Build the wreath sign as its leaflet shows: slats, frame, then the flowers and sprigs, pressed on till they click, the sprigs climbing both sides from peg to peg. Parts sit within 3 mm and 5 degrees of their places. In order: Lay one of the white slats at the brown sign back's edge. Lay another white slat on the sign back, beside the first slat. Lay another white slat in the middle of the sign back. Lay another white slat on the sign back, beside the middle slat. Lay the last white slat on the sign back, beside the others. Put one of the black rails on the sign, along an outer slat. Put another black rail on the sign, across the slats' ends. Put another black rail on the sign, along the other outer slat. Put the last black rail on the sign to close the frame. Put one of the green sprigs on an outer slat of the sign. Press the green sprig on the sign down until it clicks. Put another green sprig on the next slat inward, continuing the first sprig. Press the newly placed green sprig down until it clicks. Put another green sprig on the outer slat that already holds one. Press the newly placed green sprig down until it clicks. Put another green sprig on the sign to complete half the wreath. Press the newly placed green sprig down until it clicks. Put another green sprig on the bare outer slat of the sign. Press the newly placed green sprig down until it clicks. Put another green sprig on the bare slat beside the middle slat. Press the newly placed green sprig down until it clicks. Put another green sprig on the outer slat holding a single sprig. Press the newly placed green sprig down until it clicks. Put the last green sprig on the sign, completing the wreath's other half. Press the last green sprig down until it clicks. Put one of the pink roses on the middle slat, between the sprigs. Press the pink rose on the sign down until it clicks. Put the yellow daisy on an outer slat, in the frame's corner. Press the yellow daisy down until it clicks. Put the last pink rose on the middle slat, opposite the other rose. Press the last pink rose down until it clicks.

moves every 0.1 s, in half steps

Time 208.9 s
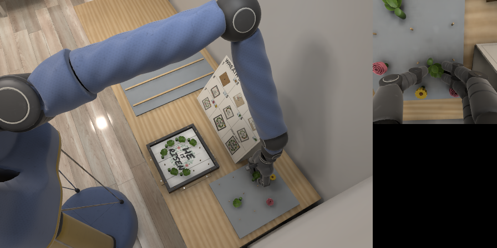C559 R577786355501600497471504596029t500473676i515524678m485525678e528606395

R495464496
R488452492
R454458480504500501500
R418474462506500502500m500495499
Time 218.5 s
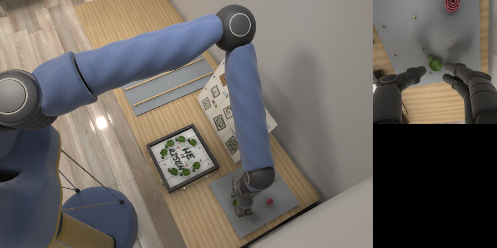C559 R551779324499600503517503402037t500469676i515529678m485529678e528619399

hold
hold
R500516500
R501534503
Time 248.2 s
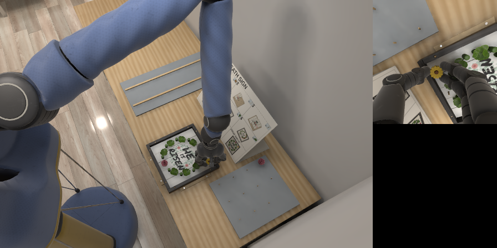C559 R524781370505600499400505505019t500480676i515520678m485521678e515595417

R499506497
R499504497
hold
R499498497
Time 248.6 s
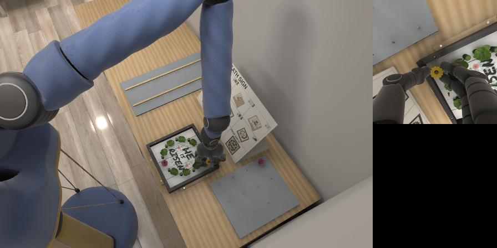C559 R524782370505600499400505505019t500480676i515520678m485521678e516596417

hold
Rt500506498i500495499m500494498
Rt500502499i500498499m500498499
Rt500499500i500501500m500501500
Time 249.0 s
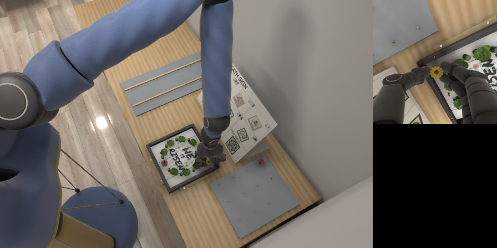C559 R524782370505600499400505505020t500479676i515521678m485522678e516596417

Rt500498500i500502500m500502500
Rt500497500i500503500m500503500
Rt500497500i500503500m500503500
hold
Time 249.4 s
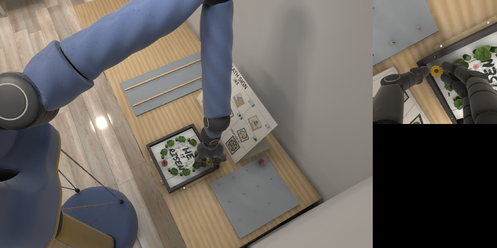C559 R524782370505600499400505505026t500476676i515524678m485525678e516596417

Rt500498500
Rt500498500i500501500
R499492497
R499484497
R499480497
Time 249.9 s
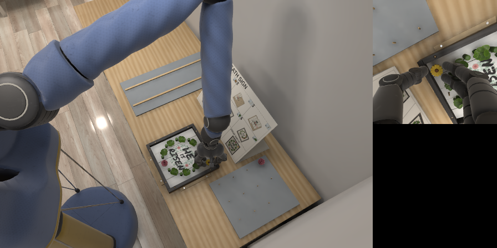C559 R524781370505600499400505505029t500474676i515525678m485526678e515595417

R496482499
R498488499
hold
hold
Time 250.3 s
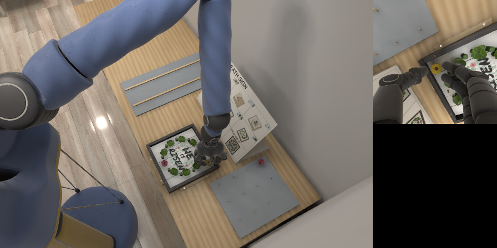C559 R524779370505600499400505505029t500474676i515525678m485526678e514593418

hold
R479498499501500503500
R464498500502500507500
R462500499502500507500
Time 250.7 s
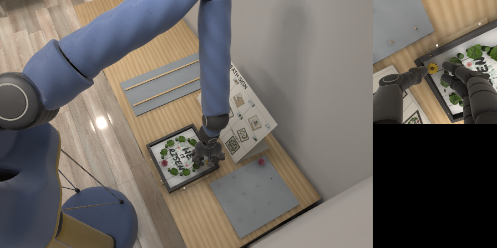C559 R520779370503600500400503506029t500473676i515525678m485526678e514594418

R468502499501500504500
R482506498
R492510497
R496514499501500503500
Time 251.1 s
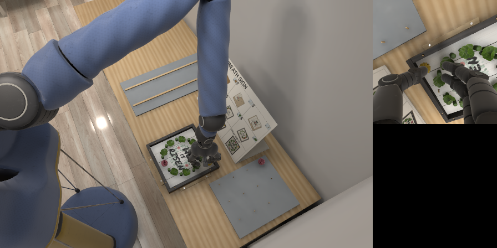C559 R517780370502600500400502505030t500473676i515525678m485526678e515594418

R496518499t500500501
hold
R496516499
Rt500500502
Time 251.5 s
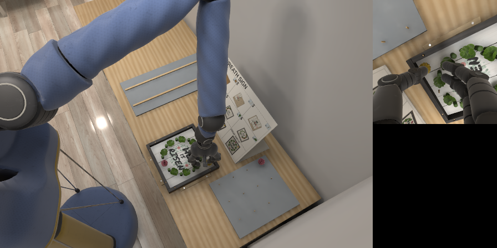C559 R517780370503600500400503505029t500473675i515525678m485526678e515595418

hold
R494512498t500495503i500504500m500503500
R494492498
R499466496t500494502m500503500e491478501
R522440480e483464505
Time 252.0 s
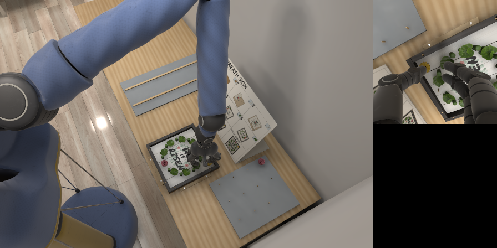C559 R517778370501600500400501505037t500469678i515529678m485528678e514593418

R545430463t500500499e487464502
R572452441e509492482
R594480427e530522462
R605498419e541538451
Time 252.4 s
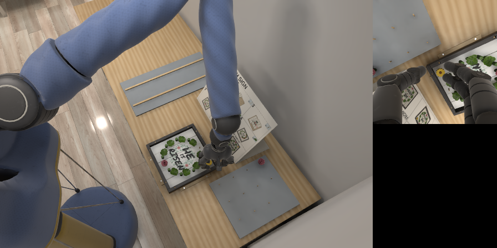C559 R531768359500600500400500506037t500469677i515529678m485529678e514589416

R605500419e541542449
R602498422e540544448
R597496424e536540447
R584496432
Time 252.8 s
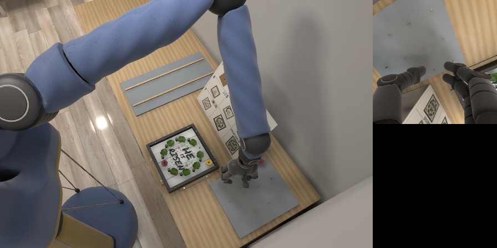C559 R553769343499600500400499505037t500469677i515529678m485529678e521597406

R571496443
R557496454
R542498466
R522498480
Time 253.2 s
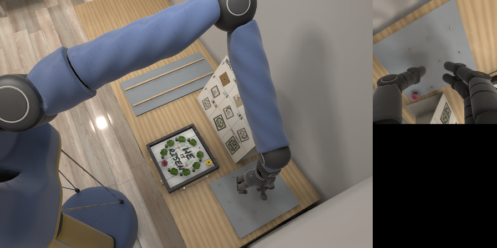C559 R566768333499600500400499506037t500469677i515529678m485529678e525603399

hold
hold
hold
hold
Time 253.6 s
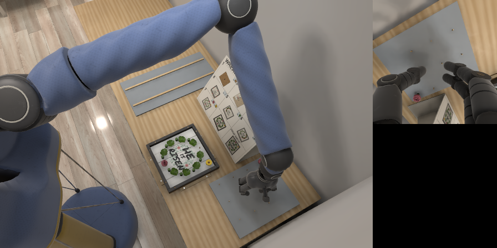C559 R567768333500600500400500506037t500469677i515529678m485529678e526603398

hold
R511498474
R523498453
R526500444
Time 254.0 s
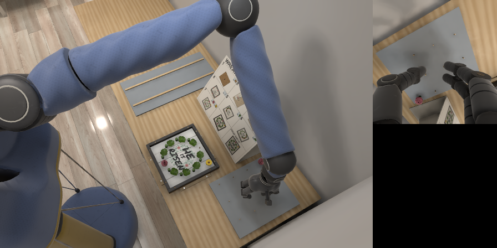C559 R569768328500600500400500506037t500469677i515529678m485529678e527605395

R522498450
R511498470
R502496488
hold
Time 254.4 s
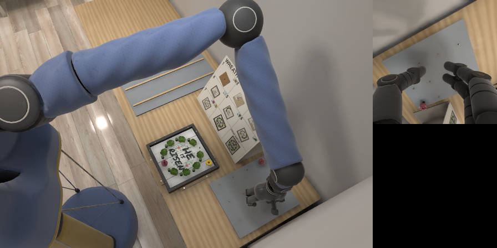C559 R573769322500600500400500505037t500469677i515529678m485529678e529608392

hold
R500498523
R501498551
R502496579
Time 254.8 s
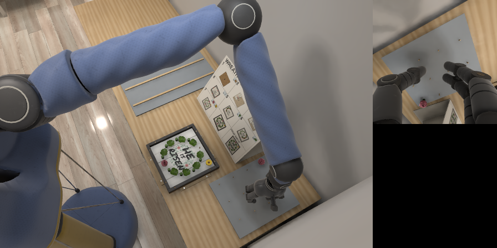C559 R573769327500600500400500506037t500469677i515529678m485529678e528606394

R499496597
R499496597
R499498587
R500498566
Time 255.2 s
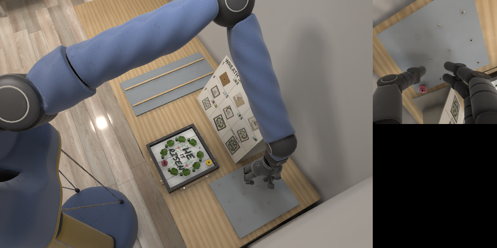C559 R573769346500600500400500506037t500469677i515529678m485529678e524600402

R502498549
R500498525
hold
hold
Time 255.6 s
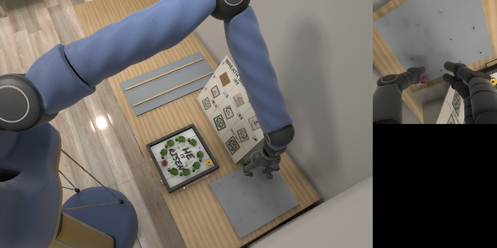C559 R573769353500600500400500506037t500469677i515529678m485529678e522598405

R499496497
R499498502500496500500
R512508519502482501500
R526522541504464501500
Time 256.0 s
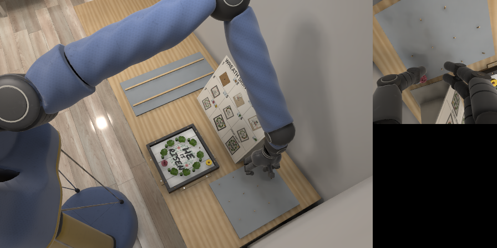C559 R575770356499600501400499497037t500469677i515529678m485529678e522599405

R538534560506448502500
R544538567506442500500
R539530558506450500500
R527520544504462499500
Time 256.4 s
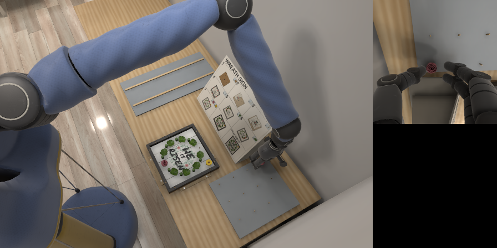C559 R584778369497600504408499460037t500469677i515529678m485529678e524606405

R511508523503480499500
R502500507
hold
R499498497501500498500
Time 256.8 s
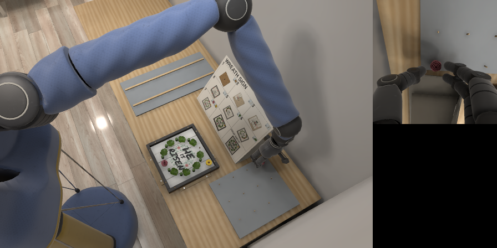C559 R585779371497600504411500455037t500469677i515529678m485529678e524607405

R499498497
hold
R499500497
R499512497
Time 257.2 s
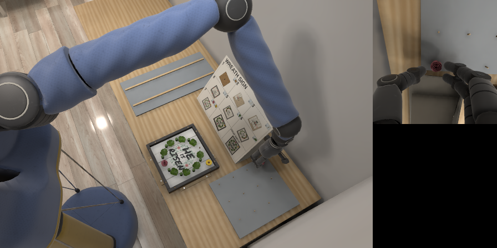C559 R585779371498600504411500455037t500469677i515529678m485529678e524607405

R499526496
R499528497
R498522499
R498510499
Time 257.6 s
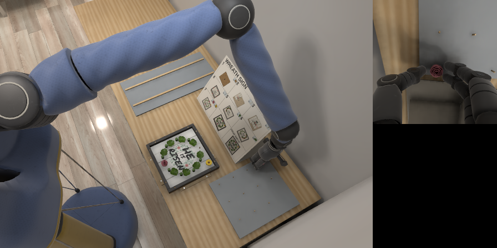C559 R585785371498600504411500455037t500469677i515529678m485529678e526611402

R498502499
hold
hold
Rt500509500i500492500m500491500
Rt500513500i500488500m500488500
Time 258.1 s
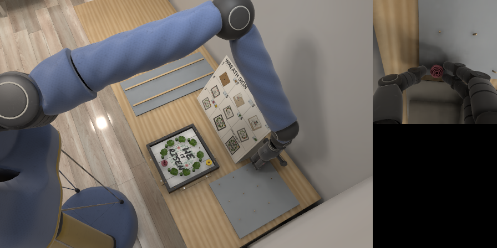C559 R585785371498600504411500455030t500473677i515526678m485525678e526611402

Rt500513500i500488500m500488500
Rt500502499i500499499m500498499
Rt500504497i500497498m500497498
Rt500508496i500495497m500494497
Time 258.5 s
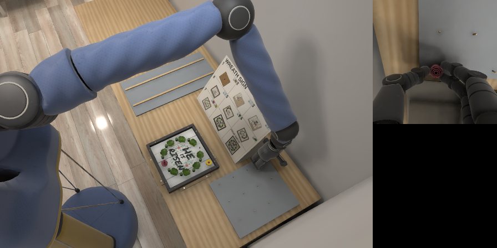C559 R585786371498600504411500455021t500478676i515522678m485521678e526611402

Rt500509496i500493497m500493497
Rt500509497i500493498m500492498
hold
hold
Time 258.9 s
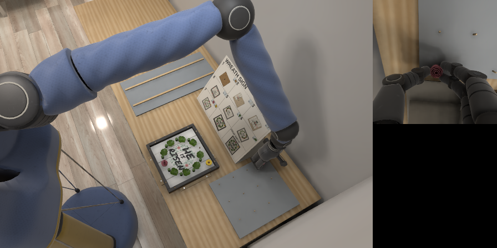C559 R585786371498600504411500455020t500479676i515522678m485521678e526611402

R497490497i500493498
R497480497
R496464499e499486497
R487452493
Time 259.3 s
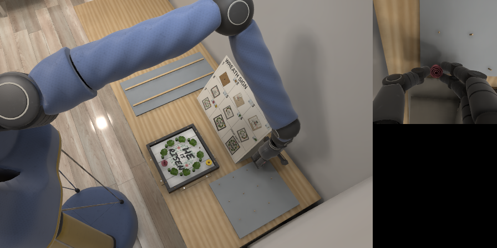C559 R585781371498600504411500455020t500479676i515521678m485521678e525609403

R456454476
R421468459498500499500
R397484451496500499500
R388492452496500499500
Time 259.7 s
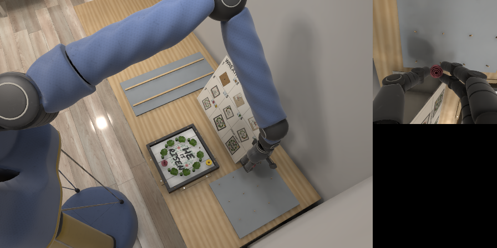C559 R568775363499600503411501455020t500479676i515521678m485521678e521603410

R382498469496500499500
R378498491
R381498524500498500500
R386498551503498499500
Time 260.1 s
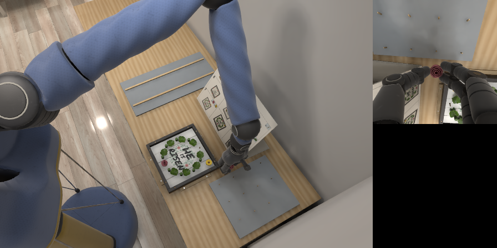C559 R544775364501600502411502455020t500479676i515521678m485521678e516599417

R397498569503500499500e473474535
R406498579503500499500e472472532
R414496580504500499500
R418496575
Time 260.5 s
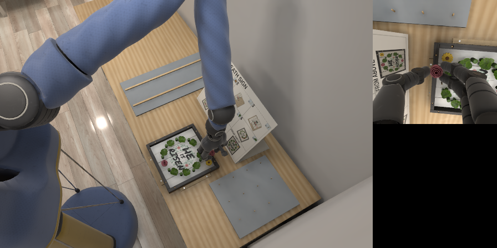C559 R525775380503600505411505455020t500479676i515521678m485521678e509592425

R428498566504500501500
R443500554
R463510533502500501500
R481518519
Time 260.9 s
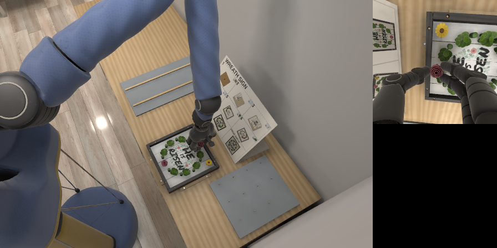C559 R515777391503600506411505455020t500479676i515521678m485521678e505590430

R490514503502500501500
hold
hold
hold
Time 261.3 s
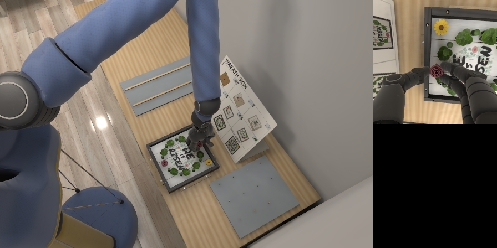C559 R514778391502600507411505455020t500479676i515521678m485521678e506592430

R500498500
R502502501
R503504499
R501506498
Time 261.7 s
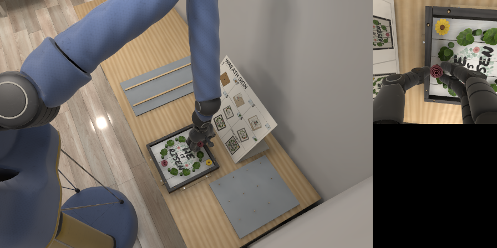C559 R515779391502600507411505455020t500479676i515521678m485521678e506592430

R498506499
R496506499
R497506497
R499506497m500492497
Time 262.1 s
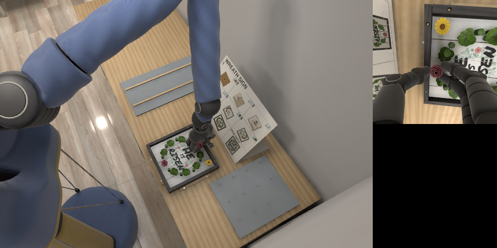C559 R514781391502600507411505455020t500479676i515521678m485521678e507594429

R499504497
hold
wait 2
Rt500506498i500495498m500494498
Rt500502499i500498499m500498499
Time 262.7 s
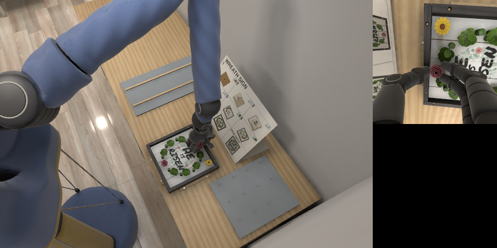C559 R514782391502600507411505455020t500479676i515521678m485521678e507595429

Rt500499500i500501500m500501500
Rt500498500i500502500m500502500
Rt500497500i500503500m500503500
Ri500503500
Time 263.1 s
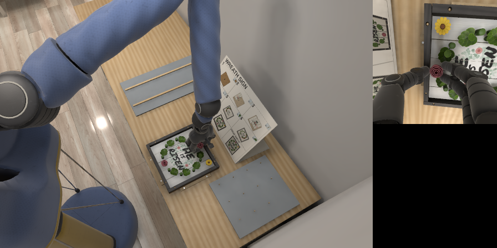C559 R515782391502600507411505455024t500476676i515524678m485523678e507595429

Rt500498500m500502500
Rt500498500i500501500
Rm500501500
R498490499
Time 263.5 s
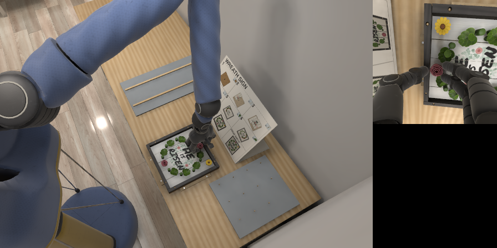C559 R515782391502600507411505455029t500474676i515526678m485525678e507595429

R498482499t500499500
R499478497
R499480497
R498486499
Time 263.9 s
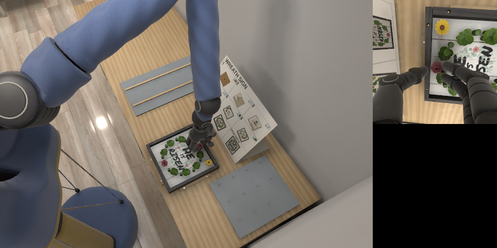C559 R514778391502600507411505455030t500473676i515526678m485525678e506592430

hold
hold
hold
R482498490495500502500e502504501
R466498482490500503500
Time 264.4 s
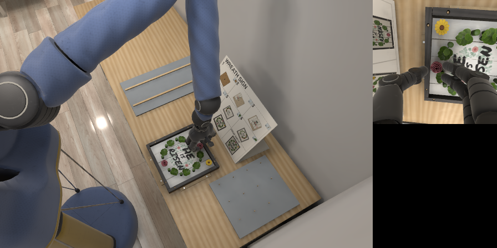C559 R513778391502600506411504455030t500473676i515526678m485525678e505591430

R464498481490500503500
R470502483493500502500
R482506490
R493510495497500501500
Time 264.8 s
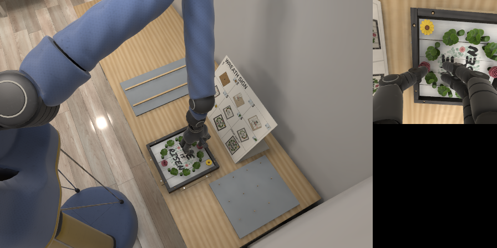C559 R508779388501600501411501455030t500473676i515526678m485525678e504592433

R499512497
R499516497t500500501
R499516497
Rt500499502
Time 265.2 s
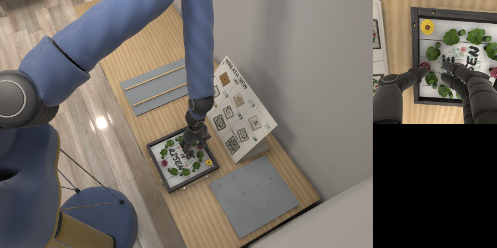C559 R508779388502600501411502454029t500474675i515526678m485525678e504593433

R497514497499500504500
Rt500498503
R497510497t500492503i500505500m500506500
R497492497t500481503i500514500m500514500
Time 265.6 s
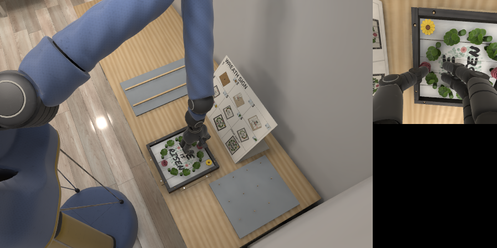C559 R508779388502600501411502454030t500474676i515526678m485526678e504593433

R497468497t500470501i500520500m500520500
R499430497t500474500
R493402495t500492499e455422512
R478402479t500503499
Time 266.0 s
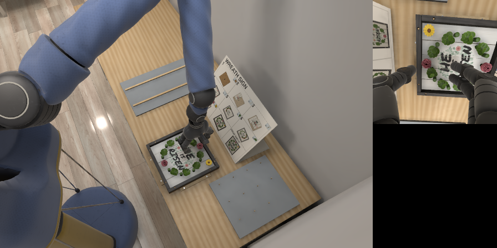C559 R508767388500600500411500454076t500446677i515545678m485545678e497583436

R465422460
R457454447
R454484443
R459498449t500501500
